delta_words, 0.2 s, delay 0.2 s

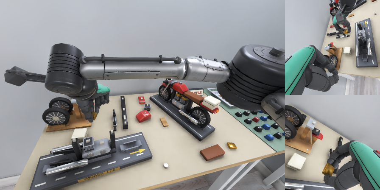R -139 275 302, -1 100 3, -5 -3 100, 23, tips 15 25 125, 24 64 125, 7 63 126, -10 43 56, -22 42 51. L -375 130 165, 0 100 -1, -65 0 -76, 0, tips 15 -39 123, 18 -50 125, 6 -44 68, -10 -41 61, -22 -41 55. Base. Camera 423, 4 54 84, 100 -7 0

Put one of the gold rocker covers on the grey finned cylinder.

R right 3 down 3 near 58 tipnear 1 ccw 20 close 15t502519494i499493497m499489495r500500500l500500500 L right 0t500498499i500503499r500500500l500500500 B500500500
